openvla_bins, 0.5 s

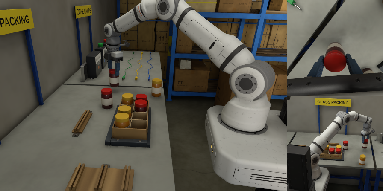R -164 -130 1172, -3 91 41, 68 32 -66, 53. Base. Camera 479, 2 -91 -41

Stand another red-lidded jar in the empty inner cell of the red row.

159 123 42 128 128 128 97 128 128 128
